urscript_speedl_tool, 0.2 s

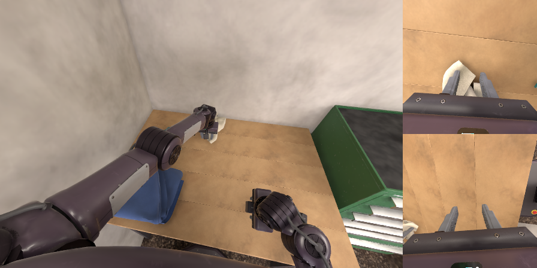R 185 590 164, 4 95 29, -14 30 -94, 50. L 31 671 565, 3 99 16, -99 0 16, 41. Base. Head 9 49. Camera 1485, 0 75 66, 100 0 0

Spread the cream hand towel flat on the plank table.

speedl(in_tool([0.000, 0.006, 0.016, 0.00, 0.00, 0.00]), a=5) # right
rq_move(140) # right
speedl(in_tool([0.003, 0.001, 0.020, 0.00, 0.00, 0.00]), a=5) # left
rq_move(160) # left
set_base([0.000, 0.000, 0.00])
set_head([0.00, 0.00])
